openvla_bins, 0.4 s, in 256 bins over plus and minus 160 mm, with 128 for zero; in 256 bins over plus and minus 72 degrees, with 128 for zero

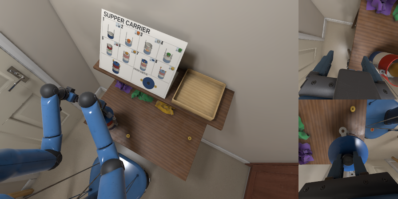R -268 85 844, 1 37 93, -33 88 -35, 29. L -450 -15 919, 14 11 98, 88 44 -17, 80. Base. Camera 1037, 2 -40 -92

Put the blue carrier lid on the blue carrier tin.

116 130 141 125 126 126 0 128 128 128 128 128 128 216 128 128 128
